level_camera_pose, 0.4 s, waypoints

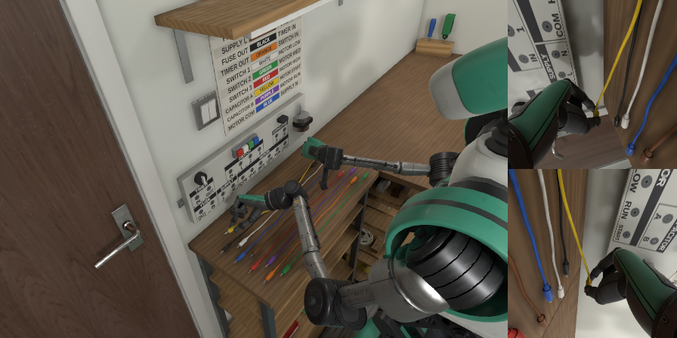R 171 769 1032, 39 52 76, -89 -2 46, 1, tips 14 35 124, 16 58 126, 6 45 64, -10 42 58, -22 42 52. L -131 773 689, -67 56 -49, 62 6 -78, 1, tips 14 -35 125, 16 -57 126, 7 -44 64, -10 -42 57, -22 -41 52. Base. Camera 831, -6 63 78, 100 9 0
R543692508539552576411498546001t500500500i500500500m500500500r500500500l500500500 L467693422433556451562506422001t500500500i500500500m500500500r500500500l500500500 B500500500

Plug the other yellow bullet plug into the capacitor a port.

R545687503519549585402506519000t502513496i502487496m500500499r500500499l501500499 L476686423422556471538505408000t501485495i503514495m500499499r499499499l500499500
